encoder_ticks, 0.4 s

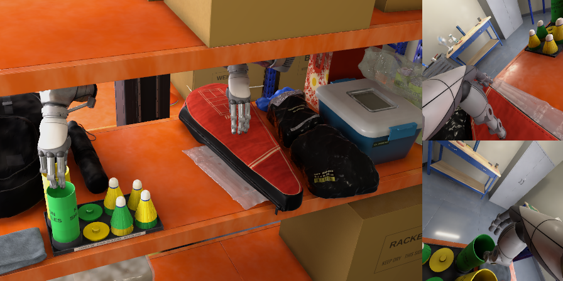R joints 70 75 -56 67 65 -66 41, 760 -651 227, 6 -4 -100, 86 -51 7, 49, tips 13 18 134, 26 84 135, 7 83 136, -11 44 72. L joints 76 26 -53 100 50 -89 56, 679 -64 187, 0 0 -100, -92 40 0, 104, tips 9 10 133, 25 -112 135, 6 -113 135, -11 -113 131. Torso joints 686. Base. Camera 1847 -938 1064, -69 47 -55, 53 84 5
2840,2901,1405,2805,2784,1300,2518,49,13,18,134,26,84,135,7,83,136,-11,44,72,2910,2346,1446,3191,2621,1038,2683,104,9,10,133,25,-112,135,6,-113,135,-11,-113,131,686,0,0,2048

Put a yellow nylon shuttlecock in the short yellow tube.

2853,2878,1382,2921,2730,1246,2657,49,13,17,135,26,83,135,7,83,135,-11,44,72,2908,2346,1444,3191,2619,1039,2683,104,9,10,133,25,-112,135,6,-113,135,-11,-113,131,688,0,0,2048
